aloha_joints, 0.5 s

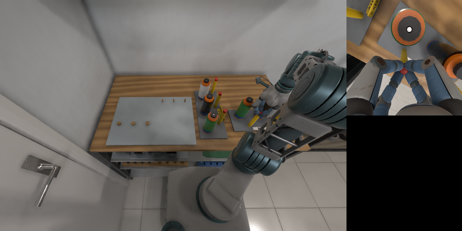R joints 42 -11 -5 122 0 63 66, 428 -257 141, 0 0 -100, -13 -99 0, 11, tips 0 -15 157, 15 0 157, 0 15 157, -15 0 157. Torso joints 545. Base. Head 2 55. Camera 12 166 687, 57 2 -82, 3 -100 0
[0.728, -0.187, -0.084, 2.129, -0.002, 1.098, 1.157, 0.07, 0.000, -0.015, 0.157, 0.015, 0.000, 0.157, 0.000, 0.015, 0.157, -0.015, 0.000, 0.157, 0.545, 0.000, 0.000, 0.000, 0.033, 0.960]

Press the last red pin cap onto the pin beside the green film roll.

[0.719, -0.185, -0.127, 2.097, -0.002, 1.172, 1.160, 0.24, 0.000, -0.034, 0.156, 0.034, 0.000, 0.157, 0.000, 0.035, 0.157, -0.035, 0.000, 0.156, 0.546, 0.000, 0.000, 0.000, 0.033, 0.960]
